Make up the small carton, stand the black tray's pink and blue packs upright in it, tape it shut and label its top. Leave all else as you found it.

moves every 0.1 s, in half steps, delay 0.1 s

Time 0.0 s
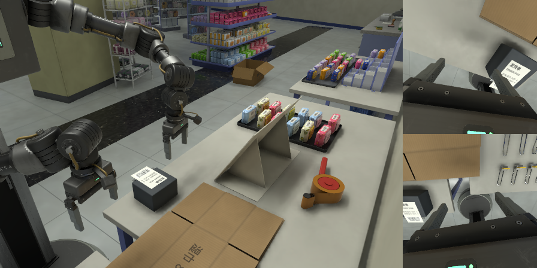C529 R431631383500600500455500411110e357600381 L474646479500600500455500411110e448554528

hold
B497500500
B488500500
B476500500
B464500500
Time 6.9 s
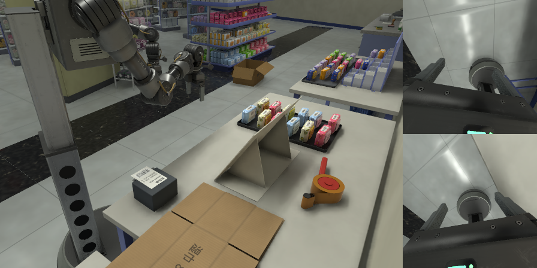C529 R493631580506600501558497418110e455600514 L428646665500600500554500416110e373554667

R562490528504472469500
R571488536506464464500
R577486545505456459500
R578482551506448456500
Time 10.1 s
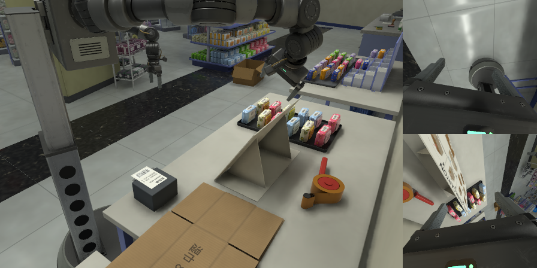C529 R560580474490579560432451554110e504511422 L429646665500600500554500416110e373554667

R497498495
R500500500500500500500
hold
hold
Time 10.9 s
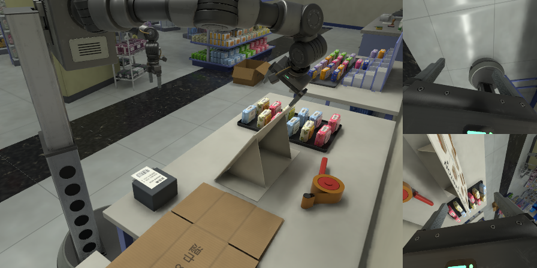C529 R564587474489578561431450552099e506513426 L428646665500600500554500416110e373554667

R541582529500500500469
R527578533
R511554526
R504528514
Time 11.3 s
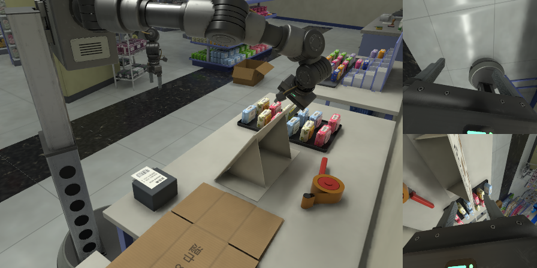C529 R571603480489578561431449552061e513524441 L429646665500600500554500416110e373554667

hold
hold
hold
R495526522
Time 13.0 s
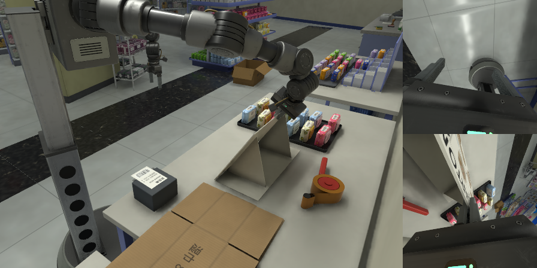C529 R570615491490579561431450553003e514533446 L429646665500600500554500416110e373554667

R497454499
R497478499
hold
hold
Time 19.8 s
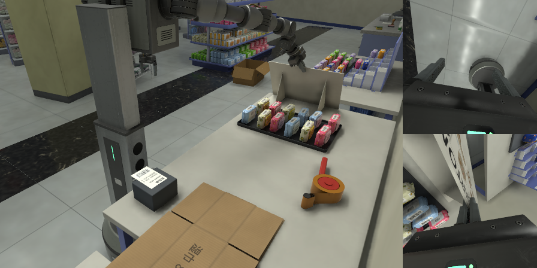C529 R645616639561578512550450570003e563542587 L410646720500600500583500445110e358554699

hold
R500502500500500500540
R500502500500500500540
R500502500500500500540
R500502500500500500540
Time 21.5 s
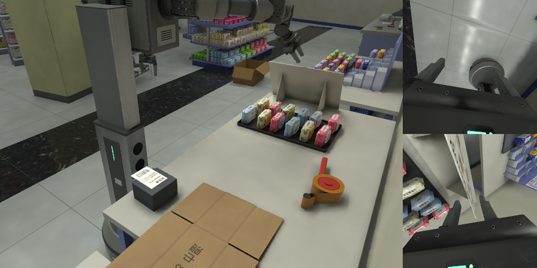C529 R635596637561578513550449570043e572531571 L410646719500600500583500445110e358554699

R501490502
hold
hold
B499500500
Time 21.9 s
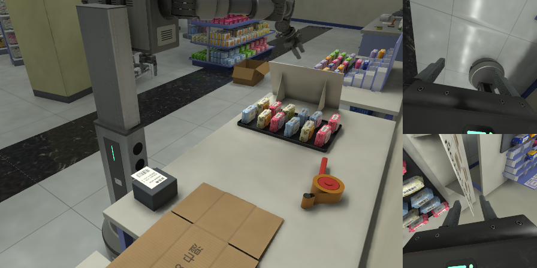C529 R636594637561579512550450571043e573528571 L410646719500600500583500445110e358554699

B491500500
B476500500
B461500501
B450500502
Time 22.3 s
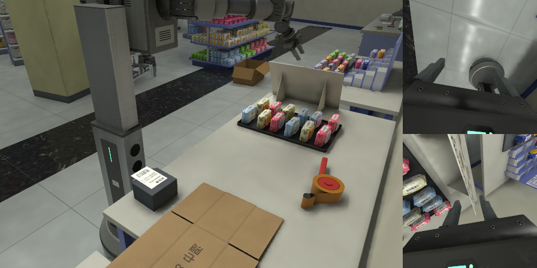C529 R633595633560579511551451571043e570528567 L408647716500600499583500445110e356554696

B448500502
B452500501
B464500501
B481500501
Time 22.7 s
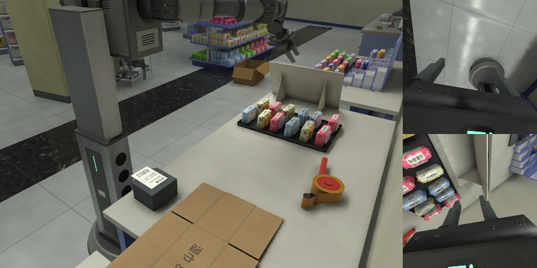C529 R618591610561578513550449570043e557528547 L392645693501600501583500445110e342554675

B495500497
B502500487
B502500473
R499494487 L500494493 B500500460
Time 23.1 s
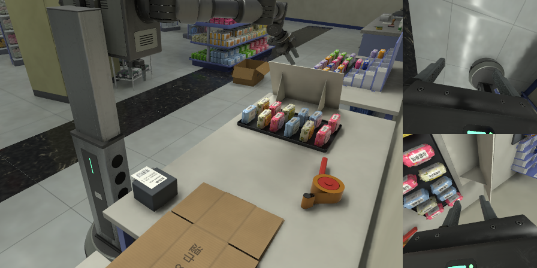C529 R621595610561579511552451570043e556528545 L397647696500600499582500443110e342554675

B499500450
R502498487 B499500442
B500500434
R503504505 L505504504 B500500428
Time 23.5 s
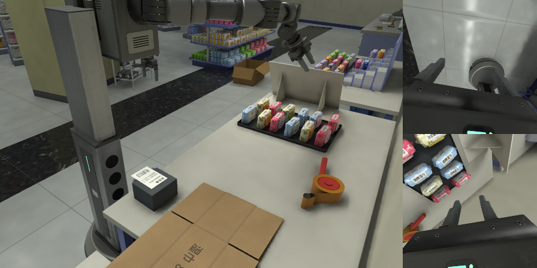C529 R629593572562578502562450561043e556528523 L420646693500600500573500431110e363554682

R501500502 B501500424
R499498494500502500500 B500500422
B500500421
R498498497 B500500422
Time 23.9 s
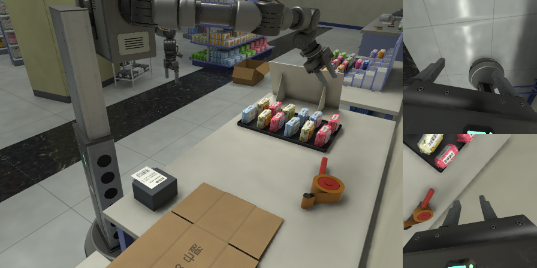C529 R631594514560579485576450542043e546528481 L461646684500600500553500415110e405554687

B500500427
B500500433
R499498506 B500500441
B501500449
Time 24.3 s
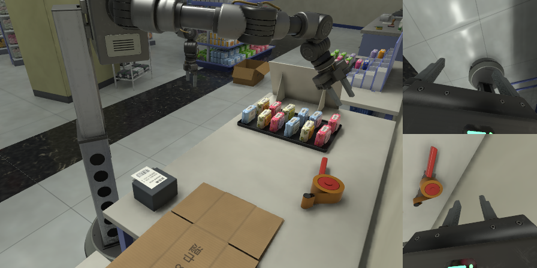C529 R623594473556579475582450528043e536528459 L486646671500600500537500407110e429554685

B500500460
R499500503 L498500501 B500500472
R500500504 L498500504 B500500484
R501498509500498500500 L494500506 B501500493
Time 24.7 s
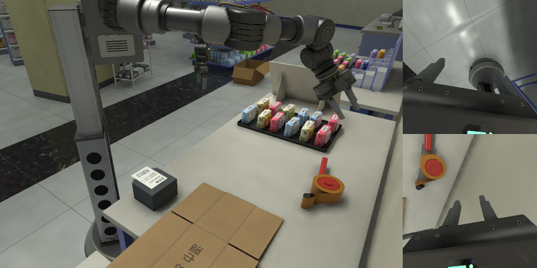C529 R615594450553579469585450519043e525528443 L500646661500600500526500404110e447554681

L496502505 B502500493
L499502503 B505500484
R501500497 B508500473
R502504492500502500500 L504498495 B511499463
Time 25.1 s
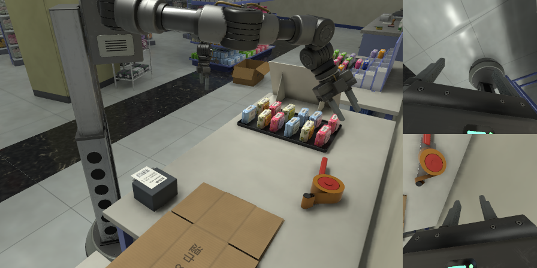C529 R613593445553578467585450517043e523528440 L505647659500600500523500403110e452554680

L506498494 B514499455
R500502493 B516499447
L502500499 B518499441
R497498499 B520499434
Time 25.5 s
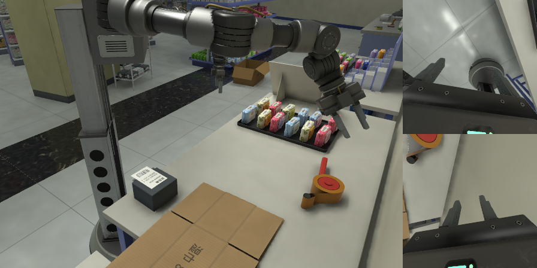C529 R604594416547579460587450504043e515528427 L528646644500600500509500400110e475554673

B522498429
B523498425
R499502494 B524498420
L501500497 B524498419
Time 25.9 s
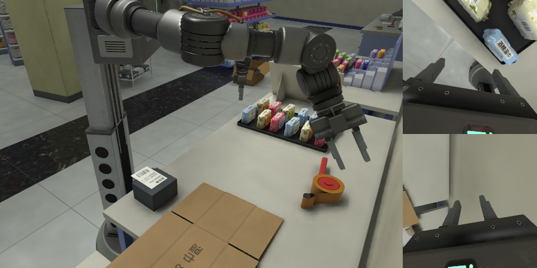C529 R583593377537578451585450485043e499528407 L557646616500600500487500401110e511554656

B525498418
L497498499 B525498418
B525498418
B524498420
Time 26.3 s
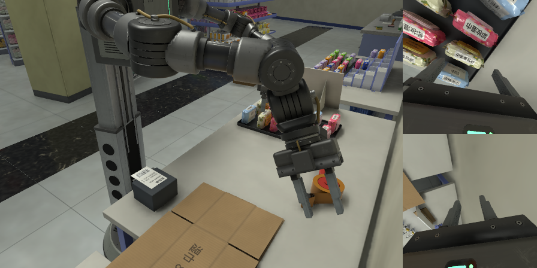C529 R544593335522579442578450463043e468528385 L585646572500600500461500408110e556554619

B523498424
B522498428
B521498433
R499498503 B518498440
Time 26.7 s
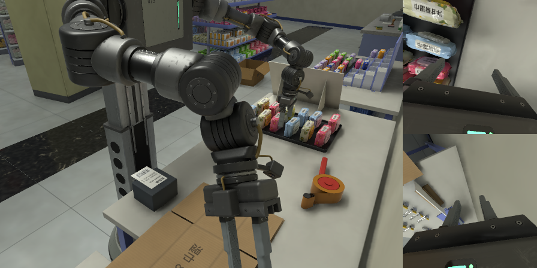C529 R510594313511579439569450448043e449528378 L597646537500600500444500417110e575554593

R502498503 B516498446
L499500503 B514499455
B511499464
R502498503 L500500504 B508499471
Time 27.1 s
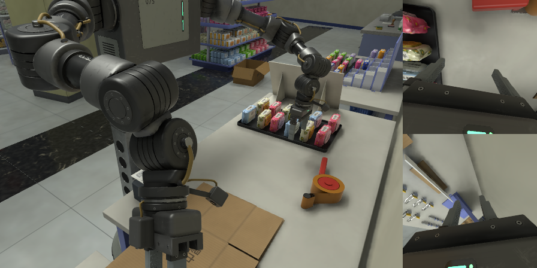C529 R482594300502579438561450438043e430528374 L601646509500600500432500427110e589554566

B506499479
R502496503 B503499489
R504498502 L500500504
hold
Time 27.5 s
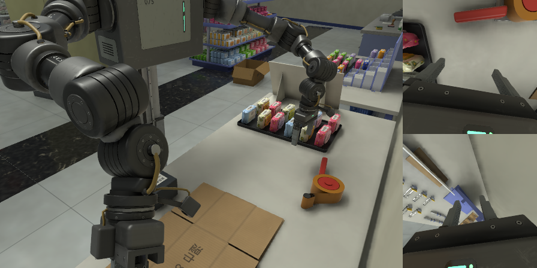C529 R473594297499579438558450435043e422528373 L602646500500600500428500430110e593554555

hold
hold
hold
hold
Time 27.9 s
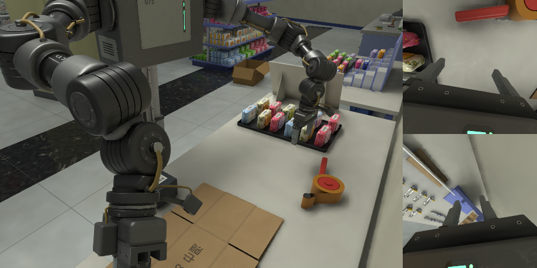C529 R473594298498578438558450435043e423528373 L602646501500600500428500430110e593554556

hold
hold
R498498508501498502525 L493502497500504500460 B500500500
R491500539508494502500 L463508471500524500460
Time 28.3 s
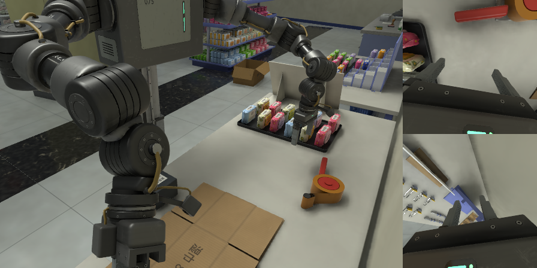C529 R473594298498579438558450435043e423528373 L602646501500600500428500430110e593554556

R482506570518488503500 L428516443500548500460
R474540591524486504500 L407520425500562500465
R471578595526484505500 L404520423500564500500
R473604594528484507500 L405520425500562500500
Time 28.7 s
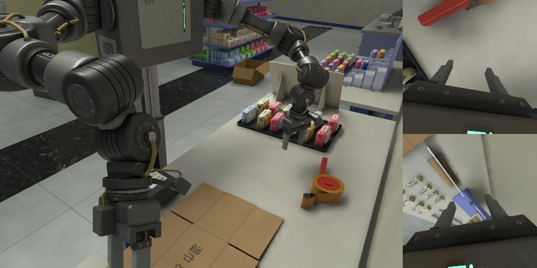C529 R470598312501585447564459435068e415529373 L588650490500600500410500457069e591558547

R477610589530484507500 L407522425500562500500
R480616585532486506500 L407522425500564500500e466516410
R482620577534486505500 L406522424500564500500e460512407
R484626566533486503500 L405524425500564500500e452514407
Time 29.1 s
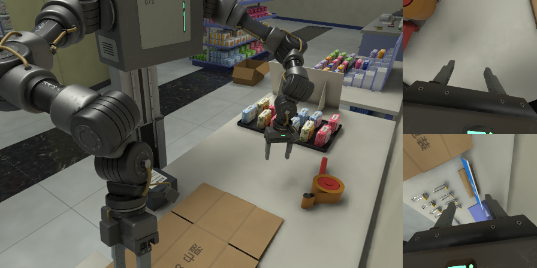C529 R465620329502594466572475435068e410538374 L569654474500600500400500500069e585562530

R485628556535486504500 L405528425500564500500e445516410
R487634548535486504500 L407532425500564500500e438518411
R492630537535486504500 L412536430500560500500e432516415
R495626526525490503500 L420548439500544500500e426524426
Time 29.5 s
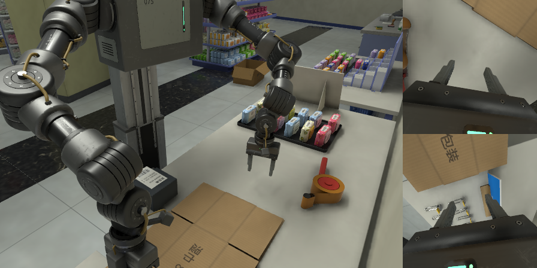C529 R462647340501599489579493439068e415549377 L551660459500600500410500543069e575565512

R498614515514496501500 L433556448498526501500e426528440
R496590509507498500500 L452552464498512501500
R498548504e556530529 L477532481
R499516498498500501500e520508509 L495514496
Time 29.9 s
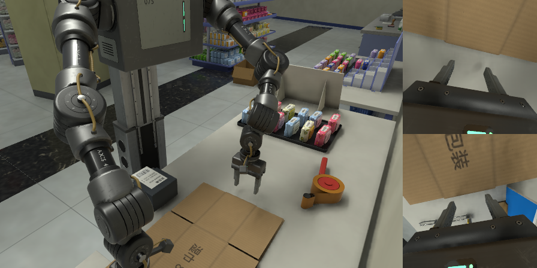C529 R462668343500600501581500442068e435564386 L538671450500600500419500558069e559571498

Re502498499 L501504502499500498500
L500500500
hold
hold
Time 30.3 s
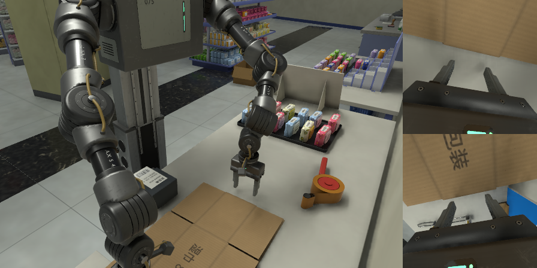C529 R462668343500600500581500442068e436564386 L538671450500600500419500558069e559571498

R498502501
R496508500 L502500499
R493514500501502502500 L503500498
R494514494e541518524 L503498498
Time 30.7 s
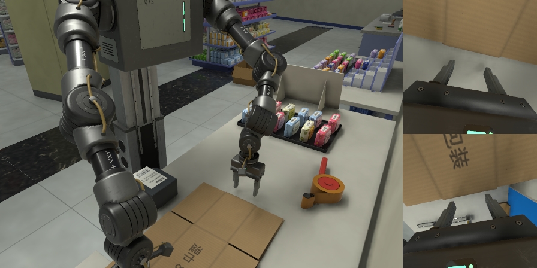C529 R461670343500600500581500442068e436564386 L538671449500600500419500558069e559571498

R498506489e539516525 L505498497
R502500487499500498500e530514522 L505500497500502500500
R502504492 L501506497
R501510497 L500510500500500500500
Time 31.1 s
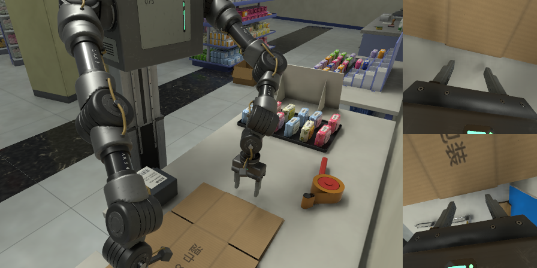C529 R461671341500600500581500441068e444568392 L539672449500600500419500559069e558571497

R500514500 L500512500
R500514500 L500512500
R500514500 L500514500
R500512500 L498512501
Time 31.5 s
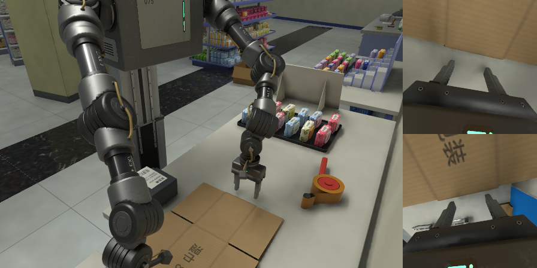C529 R461673341500600500581500441068e444570393 L539674449500600500419500559069e557572497

R500512500 L498512501
R502512499 L498512501
R502512499 L500512500
R500500500 L500500500
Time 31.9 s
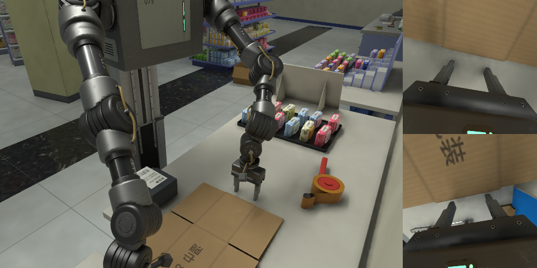C529 R461676341500600500581500441068e444572395 L539676449500600500419500559068e555573497

hold
hold
hold
hold
hold
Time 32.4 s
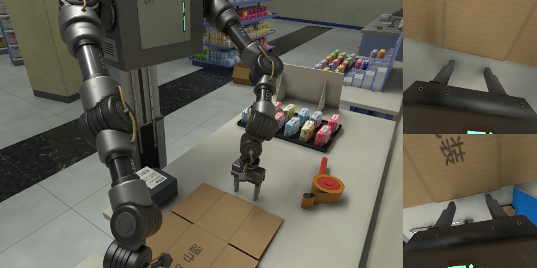C529 R461676341500600500581500441068e444572395 L539676449500600500419500559069e555573497

R501498502 L499500498
R503498505e496488490 L491498485
R508496509498498501500e494478483 L481494472
R511496514 L479494470
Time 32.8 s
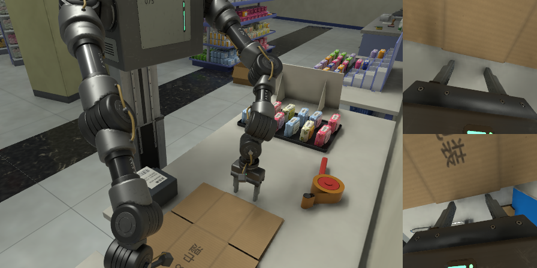C529 R461675341500600500581500441068e444571394 L538676447500600500419500559069e554573496

R509498515 L485498479
R509494515 L491500485
R511488514 L490500487
R515482517 L489500486
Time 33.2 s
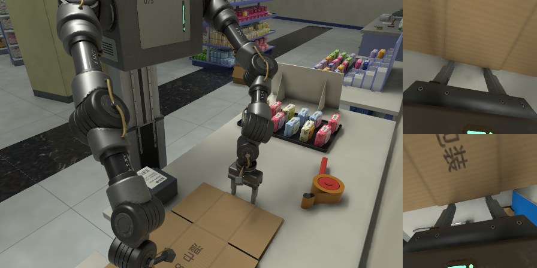C529 R462674343499600498581500441069e441567390 L536675444501600501419500559068e550573492

R519480519 L487500482
R521466522
R523452526
R529432532 L487500487
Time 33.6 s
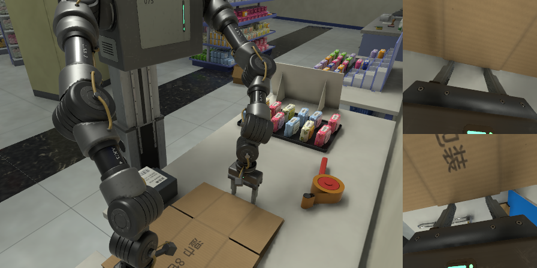C529 R462667344498600497581500441069e433558383 L536675444502600503419500559068e548572491

R532420537 L488500488493500504500
R538412547 L489500490490500506500
R542414554 L490500492487500510500
R548422562 L490498492479500515500
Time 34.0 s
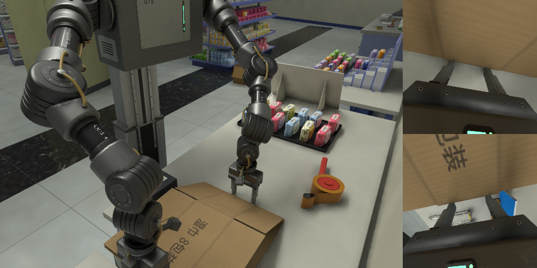C529 R466652348498600497581500441069e426548378 L536675444501600501419500559068e549572492

R552430569 L493498493470500523500
R557444578 L493496493465500526500
R561456584 L493492493463500527500
R562468586e534484502 L495492496463500527500
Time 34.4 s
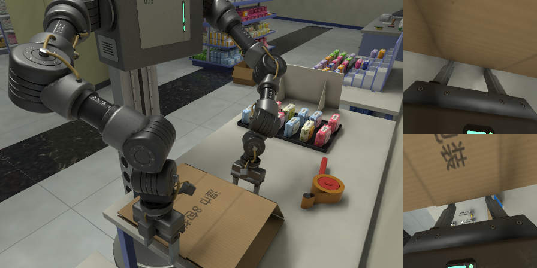C529 R477636362499600498581499442068e425538375 L536675444486597480419500558069e563576508

R563478588 L498492497463502527500
R560486585 L500494500466500525500
R557492582 L500494500468500524500
R553496578 L498496501469500522500
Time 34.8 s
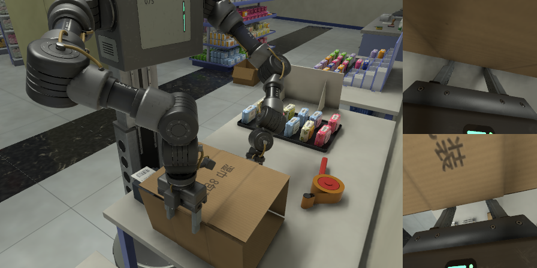C529 R487632377500600499581499442068e431537376 L536674444472588461419500559069e569579520

R552502574 L497496499472500519500
R549508568 L499498498474500518500
R545512562 L501496497477500516500
R527508540 L500498500485500509500
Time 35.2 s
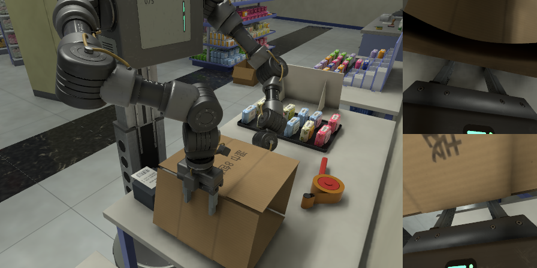C529 R497633391499600499581500441068e442540380 L536674443461574446419500559069e570584530

R510502517 L498498501493500504500
R499500503
hold
hold
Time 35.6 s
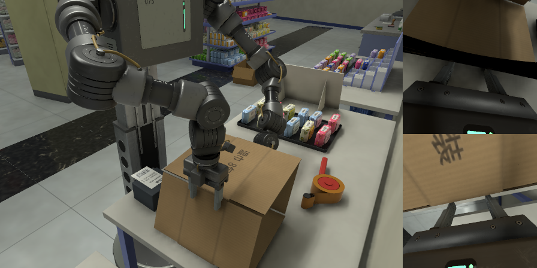C529 R500634394500600499581500442068e446541382 L536674444459571442419500559069e569585533

hold
R485496479e482486490
R466492453
R449492428
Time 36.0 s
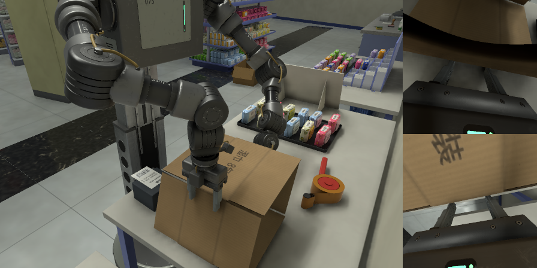C529 R498633392499600499581500442068e445540381 L536674444458570442419500559069e569585533

R440496422
R440504422 L503494505
R448508431 L510484513e516486511
R464510449 L515462521e534472524
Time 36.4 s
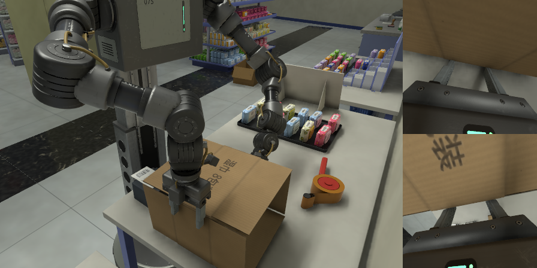C529 R486633375500600500581500442068e432538376 L536672444459571443419500559069e571584534

R479506470 L511440526496500498473
R490504487 L486428539485502483500
L459420551473504467500
L443422572467504462500
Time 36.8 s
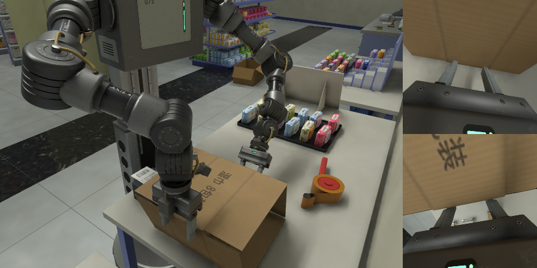C529 R483635371500600500581500442068e429538376 L536661450464570438420510559049e577580542

L444426584467504462500
L447430589467504462500
L445428583465504463500
L440422574463504459500
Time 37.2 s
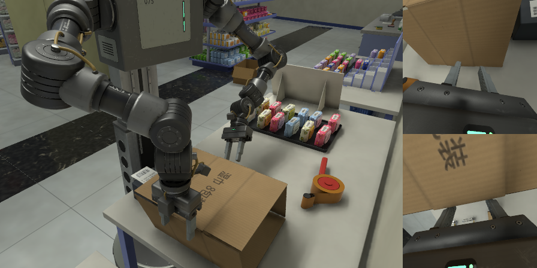C529 R483634371500600500581500442068e429538376 L525646466479562424429544555042e577581563

L432414558461504456500
L425412527459504452500e402572555
L420412495458502451500e385586523
L418418461459502452500
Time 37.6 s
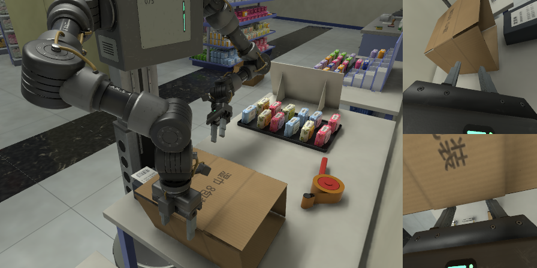C529 R483634371500600499581500442068e429538376 L511629475493544411449575542042e564590581

L414430440461502456500
L410452426463502459500
L409482424466502460500e392558435
L428526429465502458500e421538433
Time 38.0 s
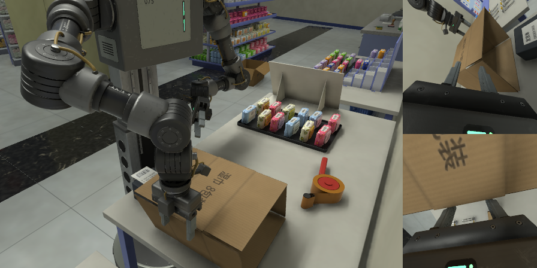C529 R483634371500600499581500442068e429538376 L494617463501521402475595520042e541606575

L452560440465504458500e447524441
L476558465475504471500e470512462
L492534486487502487500
L500512500495500496500
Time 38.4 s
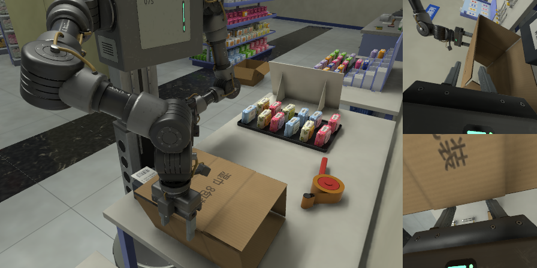C529 R483634371500600500581500442068e429538376 L485626453502501400499600501042e528612564

hold
hold
hold
hold
L500504469
